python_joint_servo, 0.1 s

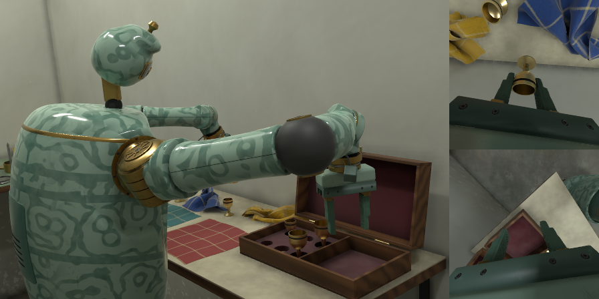R joints 128 63 -116 112 131 -101 6, 465 -327 173, 1 -2 -100, -95 32 -2, 60. L joints 103 68 -97 93 99 -73 48, 594 422 133, 43 0 -90, 2 100 1, 37. Torso joints 264. Base. Camera -231 -1178 586, 44 87 -21, 88 -46 -8
right.servo_j([2.233, 1.097, -2.031, 1.951, 2.279, -1.771, 0.104])
right.gripper.move(0.060)
left.servo_j([1.792, 1.180, -1.685, 1.626, 1.726, -1.281, 0.845])
left.gripper.move(0.037)
torso.move(0.264)
base.move(0.000, 0.000, 0.000)

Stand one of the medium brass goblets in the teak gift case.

left.servo_j([1.789, 1.164, -1.677, 1.723, 1.721, -1.304, 0.878])
left.gripper.move(0.033)
